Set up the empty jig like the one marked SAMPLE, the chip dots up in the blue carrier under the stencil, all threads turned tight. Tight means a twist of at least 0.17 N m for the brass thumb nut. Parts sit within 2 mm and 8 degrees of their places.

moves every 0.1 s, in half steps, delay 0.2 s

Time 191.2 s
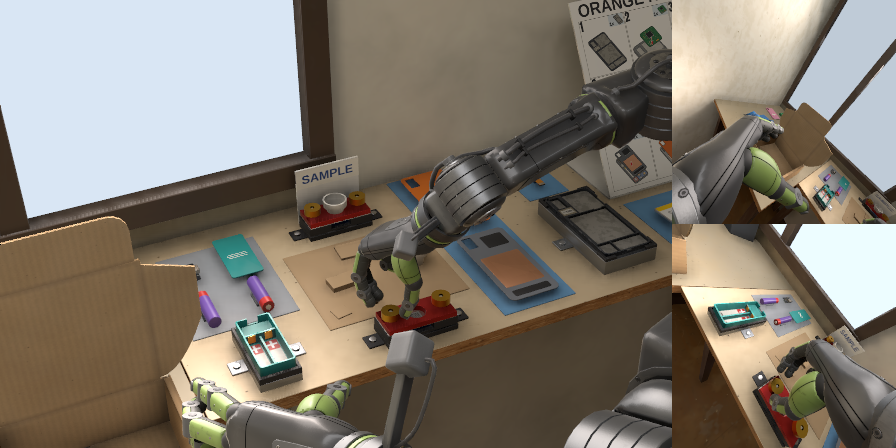C533 R507708522499600498421500562033t515523625i524571625m506571625r490540566l478539559e594651546 L478650420489539592599510508096t515512623i521394624m504394625r487393622l472396602e511705351

hold
hold
hold
hold
hold
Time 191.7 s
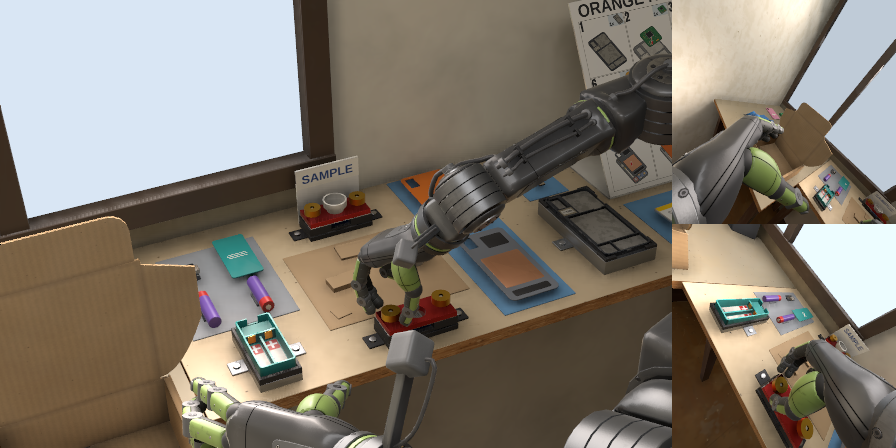C533 R507710522499600498421501562033t515523625i524571625m506571625r490540566l478539559e594652546 L478650420489539592599510508096t515512623i521394624m504394625r487393622l472396602e511705351

R502500499t500506499i500497500m500495500
R502500499501498502500t500506499
Rt500505500i500497500m500495500
R501498502500500500500t500500501i500497500m500495500
Rt500498500i500497500m500495500
Ri500497501m500495500
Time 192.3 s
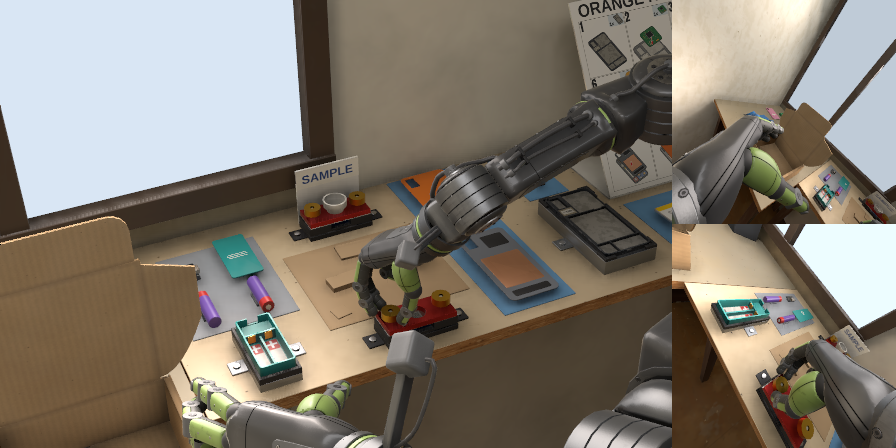C533 R507710522499600498421500561024t515527625i524567625m506565625r490540566l478539559e594652546 L478650420489539592599510508096t515512623i521394624m504394625r487393622l472396602e511705351

Ri500497501m500495500
Ri500496500m500501500
Ri500494499
Ri500494499
